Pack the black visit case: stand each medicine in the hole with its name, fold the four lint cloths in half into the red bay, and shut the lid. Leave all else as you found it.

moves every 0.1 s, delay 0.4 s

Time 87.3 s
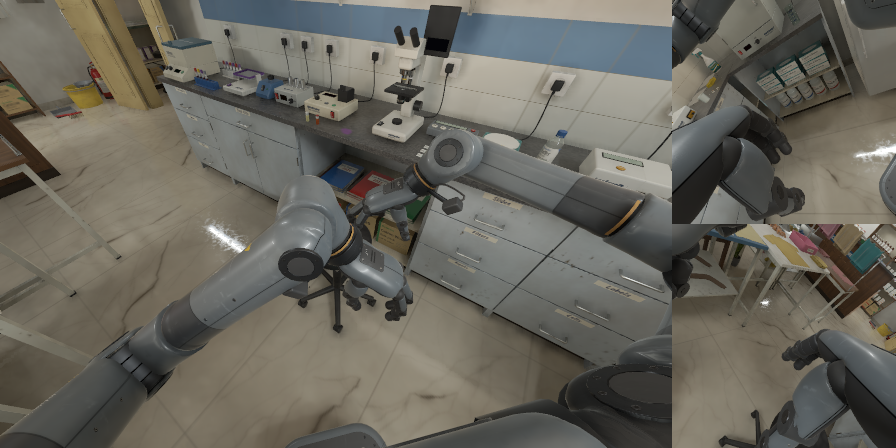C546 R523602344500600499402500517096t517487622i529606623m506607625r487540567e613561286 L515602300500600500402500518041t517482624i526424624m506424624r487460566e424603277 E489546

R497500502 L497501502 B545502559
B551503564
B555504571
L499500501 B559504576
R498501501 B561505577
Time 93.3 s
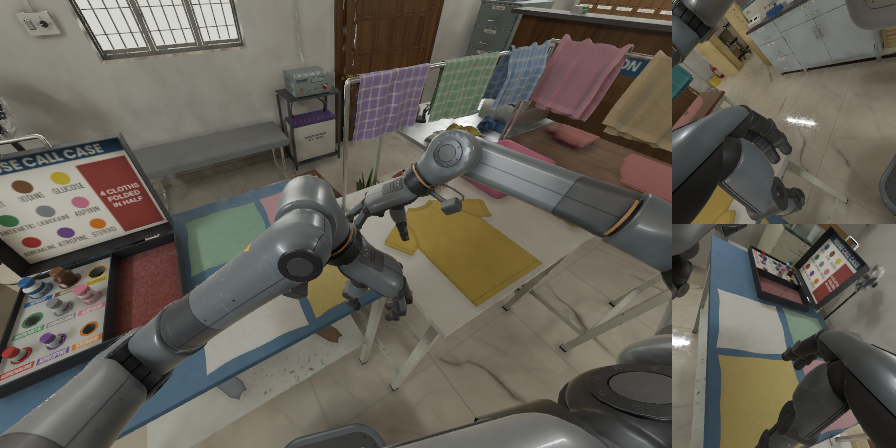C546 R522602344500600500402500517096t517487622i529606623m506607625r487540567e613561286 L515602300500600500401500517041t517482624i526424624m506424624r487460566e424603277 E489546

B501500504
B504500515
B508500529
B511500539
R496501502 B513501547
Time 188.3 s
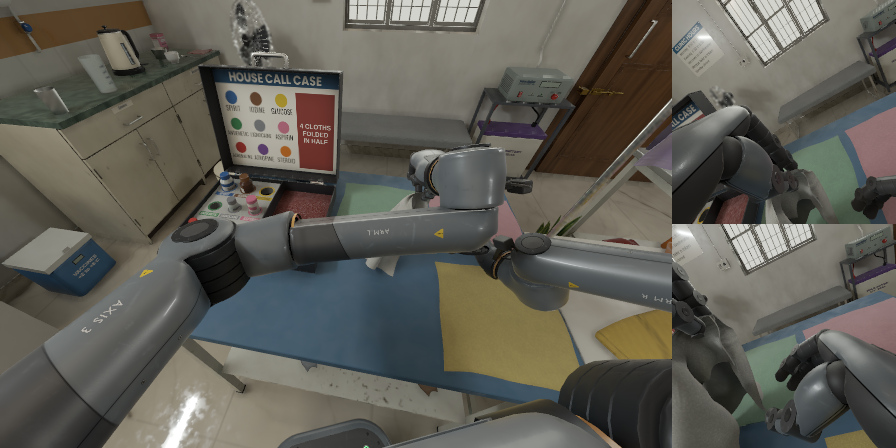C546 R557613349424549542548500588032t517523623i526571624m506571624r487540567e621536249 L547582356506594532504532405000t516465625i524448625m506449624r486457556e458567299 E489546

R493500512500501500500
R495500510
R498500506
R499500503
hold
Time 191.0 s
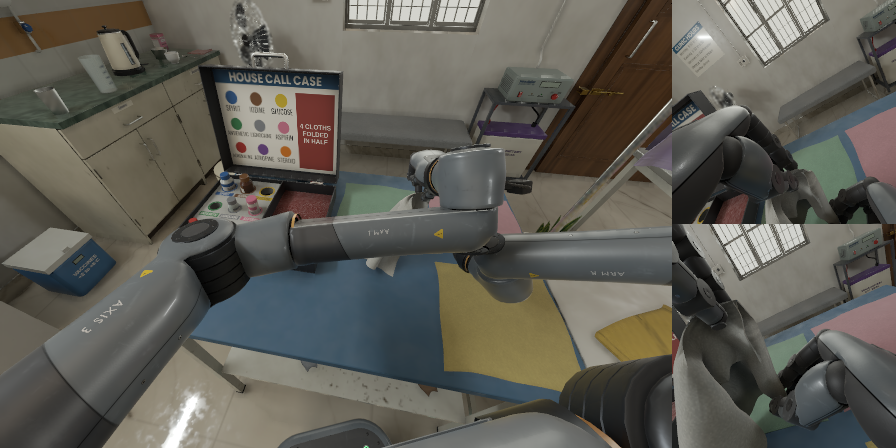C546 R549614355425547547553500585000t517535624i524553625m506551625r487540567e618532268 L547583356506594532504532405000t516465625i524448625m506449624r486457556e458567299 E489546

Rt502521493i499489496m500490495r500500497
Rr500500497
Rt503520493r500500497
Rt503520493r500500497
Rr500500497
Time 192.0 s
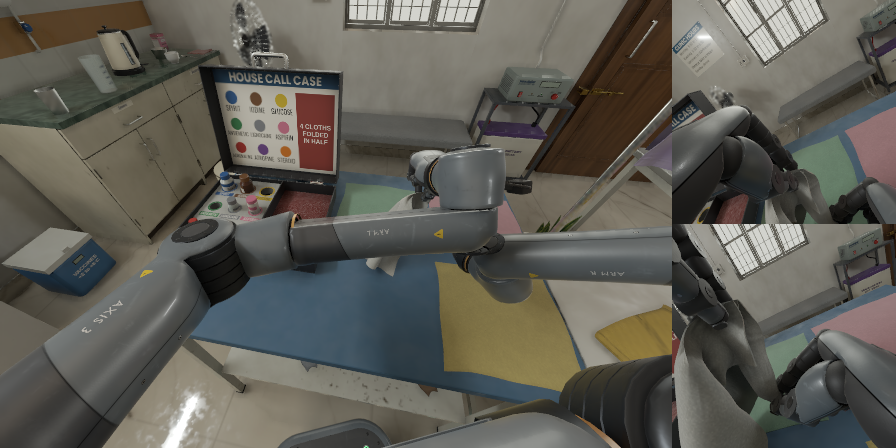C546 R549614355425547547553500585000t516536625i524550625m506548625r487541560e618532268 L547583356506594532504532405000t516465625i524449625m506449624r486457556e458567299 E489546

hold
Rr500501499
hold
hold
Re502502498
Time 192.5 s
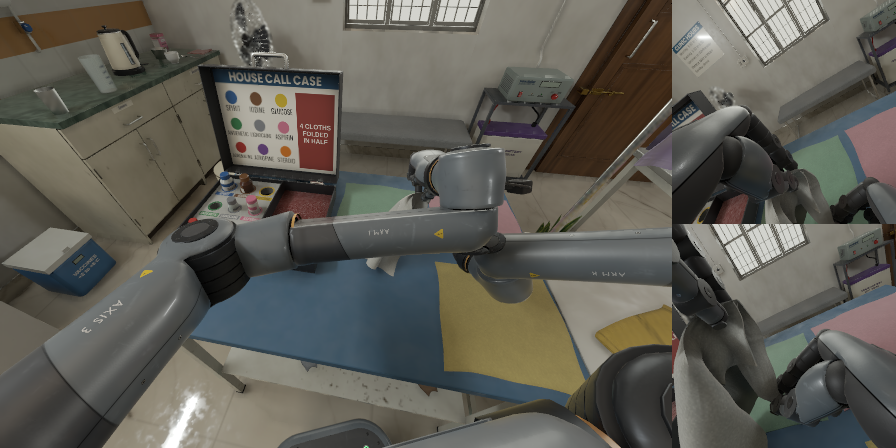C546 R549614355425547547553500585000t516536625i524549625m506548625r486542557e618532268 L547582356506594532504532405000t516465625i524449625m506449624r486457556e458567299 E489546

hold
hold
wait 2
Re501499501
Re501500501
Re501501500
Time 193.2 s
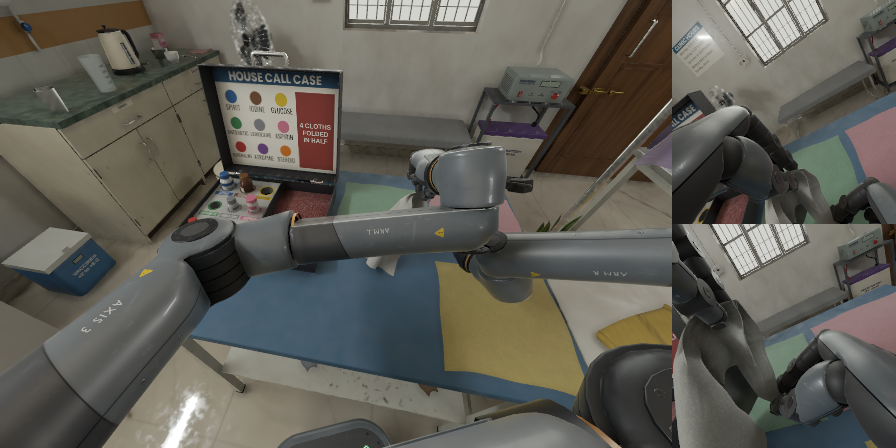C546 R549613355425547547553500585000t516536625i524549625m506548625r486543556e618532267 L547582356506594532504532405000t516465625i524449625m506449624r486457556e458567299 E489546

R499498500500497499500e501500497 L497499498501502500500
R497495501499494498500e501497495 L494496495501505501500
R496492502499491497500e499494494 L491494493500507503500
R495489502499488496500e498492494 L489494491500510504500
R495488503499487496500e498493494 L488494490500511504500
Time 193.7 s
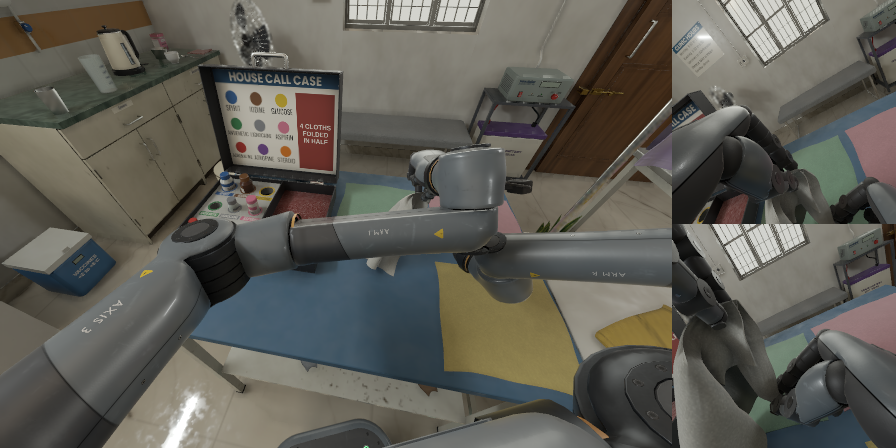C546 R549614355425547547553500585000t516536625i524549625m506548625r486543556e618533267 L547582356506594532504532405000t516465625i524449625m506449624r486457556e458567299 E489546

R495489503498487496500e496491497 L487494490500511504500
R494489503498488496500e496491499 L488493490501511504500
R492486504498486496500e495491502 L488492490501511504500
R492486504499486495500e495490503 L488493491500510503500
R492487504500488495500e493490505 L489494492499509502500
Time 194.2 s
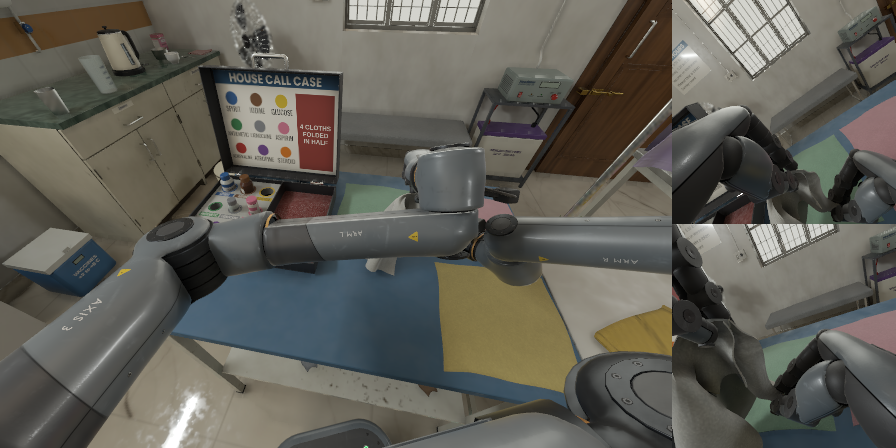C546 R547610356420552532536499593000t515536624i524549624m506548625r486543556e618530264 L542580352506594533488533406000t516465625i524449625m506449624r486457556e449567300 E489546

R491488504500490495500 L489494492499508501500
R490487504500489494500 L488493491499508500500
R489484504501488493500 L487493491499509500500
R488484504501488493500 L488494492499508500500
R488484504500488493500e496496505 L490495493499507500500
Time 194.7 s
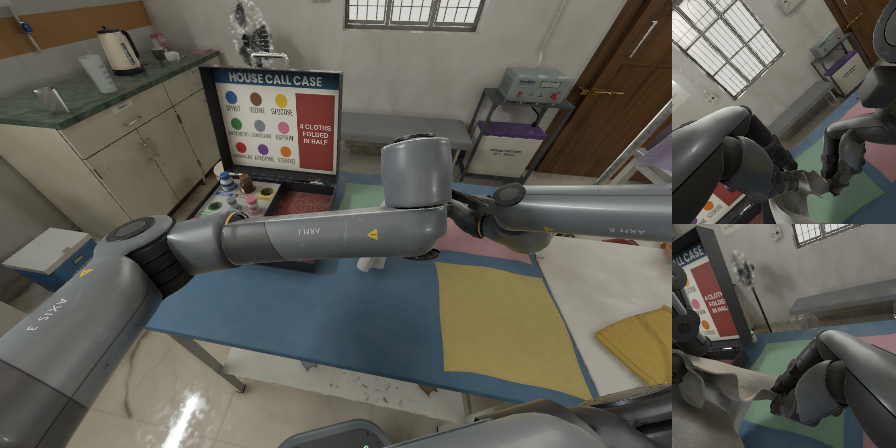C546 R544603357420559512514500599000t515536624i524549624m506548625r486543556e616525265 L535576347506594533468533411000t516465625i524449625m506449624r486457556e438567300 E489546

R489485504500489493500e498500505 L489495493499507501500
R489485504501489494500 L487493492499508501500
R488485502503490494500 L486493491499508500500
R487485501506491493500e496496503 L485493491499508500500
R487485500509492493500 L485493491500507500500
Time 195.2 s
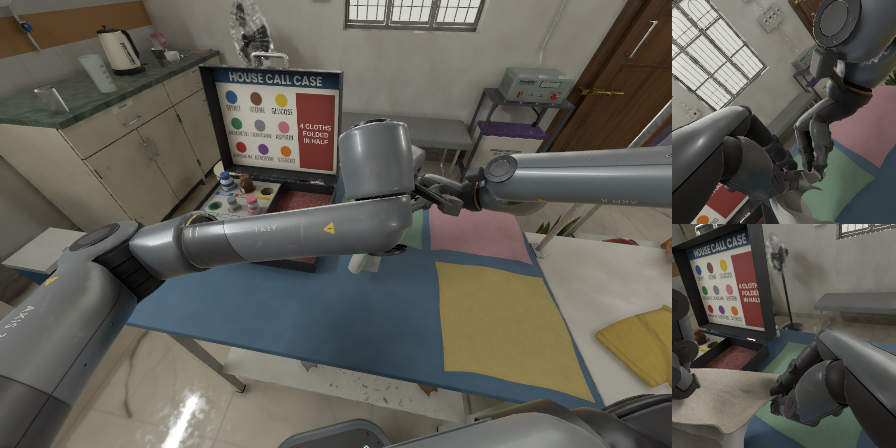C546 R538596359428569495492499600000t515536624i524549624m506548625r486543556e612520269 L529573342511595530455532417000t516465625i524448625m506449624r486457556e428568299 E489546

R488486499510494494500 L487495492500505500500
R489487499510494494500 L491496495499503500500
R489488498510494494500 L493497496499503501500
R488488498511494494500 L493497497499503501500
R487487498511494494500 L492497496499503500500
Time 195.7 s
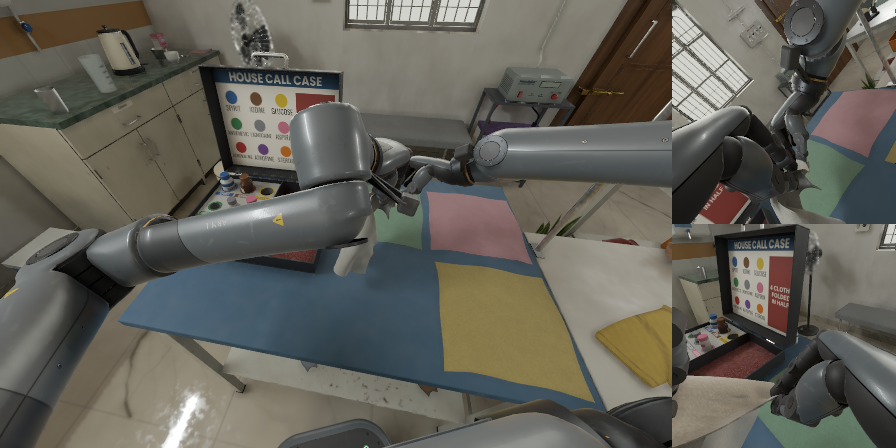C546 R532588359439579489474494596000t515536624i524548624m506548625r486543556e610519270 L521569338514595528443531424000t516465625i524448625m506449624r486457556e418569295 E489546

R488487498510494493500 L490496495500504500500
R488487498510494493500 L489495494500505500500
R487487498509492494500 L488496493499505500500
R486486498507491494500 L487496493499504500500e484499492
R486484499505490494500 L487496493499504500500
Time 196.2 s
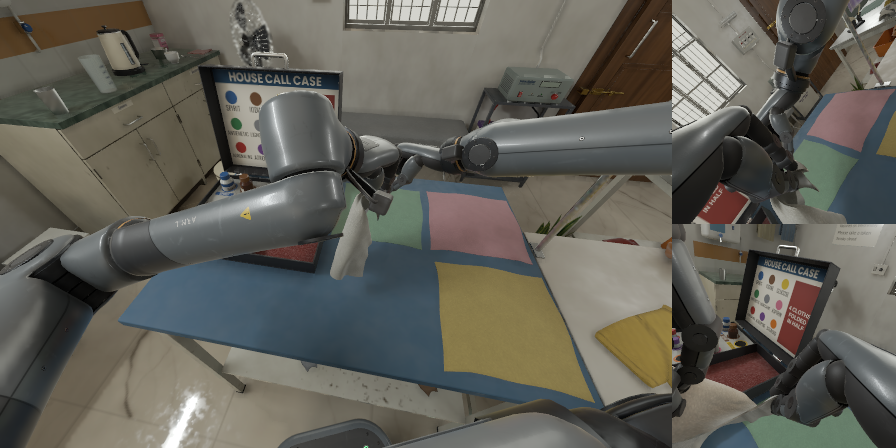C546 R526581359450587499461479590000t515536624i524548624m506548625r486543556e605511270 L517568335515595525438529427000t516465625i524448625m506449624r486457556e413569293 E489546

R485483499504489494500 L488497493499504499500
R486482499503489493500 L489497493500504499500
R487483499503489494500 L489498494500504500500
R489487499503491496500 L492499495499503500500
R493492500502495497500 L495499497499502500500
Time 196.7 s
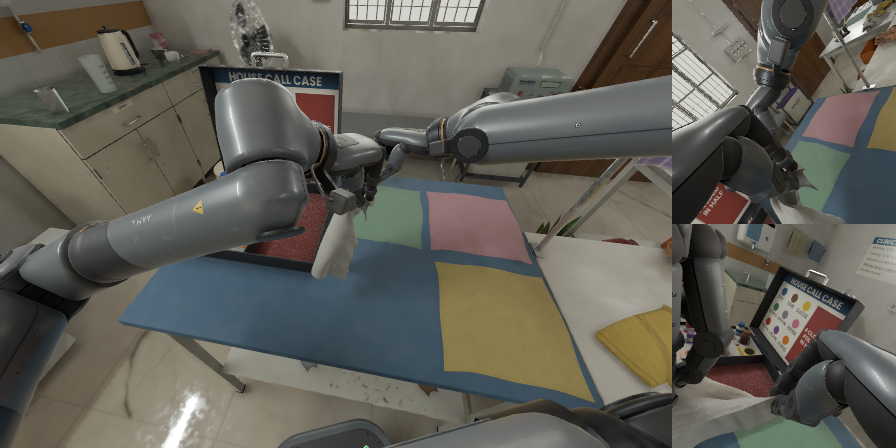C546 R518573359462592506445472579000t515536624i524548624m506548625r486543556e602508270 L510565332518596523432529433000t516465625i524448625m506449624r486457556e406569289 E489546

R498495500
R500498501500499500500 L500500498
hold
hold
hold
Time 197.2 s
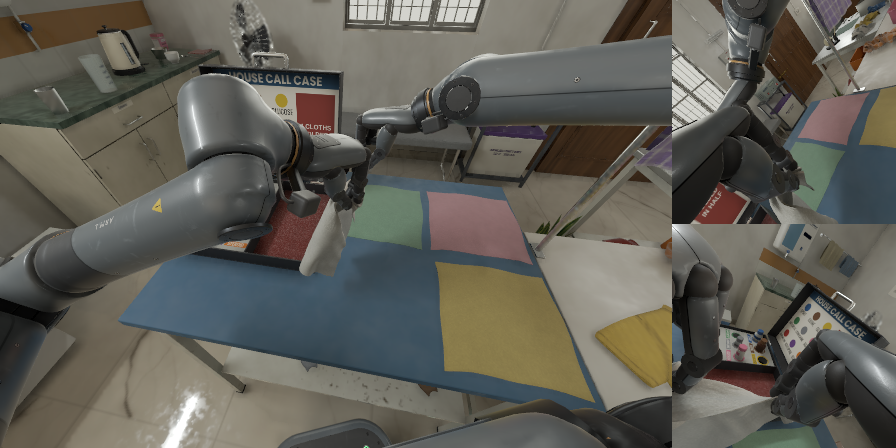C546 R512566358470595505430475567000t515536624i524548624m506548625r486543556e601509274 L505564329520595522428530437000t517465625i524448625m506450624r486457556e401571286 E489546

hold
hold
hold
hold
hold
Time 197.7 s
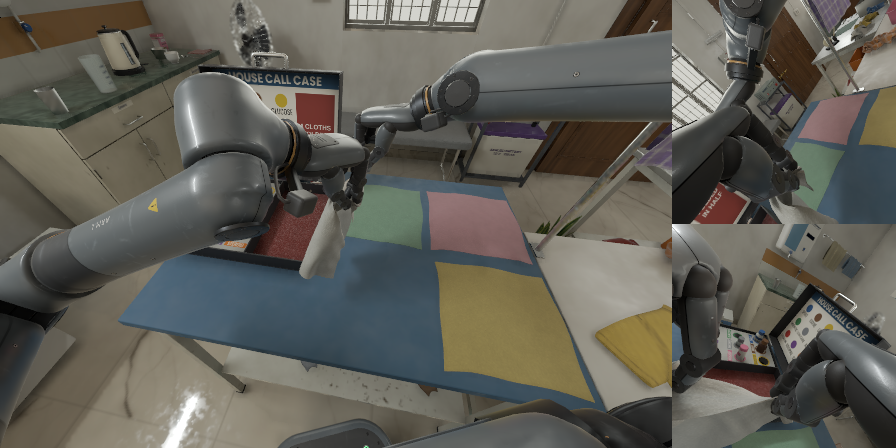C546 R512566358471595504429475566000t515536624i524548624m506548625r486543556e601509274 L505564329520595522428530437000t517465625i524448625m506450624r486457556e401571286 E489546

hold
hold
hold
hold
hold
